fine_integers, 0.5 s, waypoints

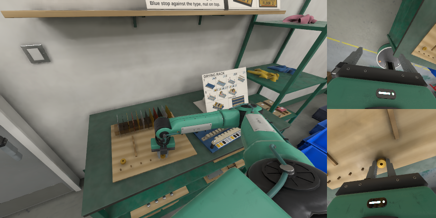R 442 -237 24, 0 0 -100, -43 -90 0, 27. L 553 288 263, 0 0 -100, 0 -100 0, 110. Base. Head -32 38. Camera 128 -45 624, 67 -41 -62, -53 -85 0
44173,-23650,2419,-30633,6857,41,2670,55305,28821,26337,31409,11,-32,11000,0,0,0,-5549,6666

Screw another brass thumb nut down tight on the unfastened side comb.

42054,-29233,7360,-31245,2465,-5,1631,55281,28765,26366,31437,5,-5,11000,1,-2,-2,-5390,6663
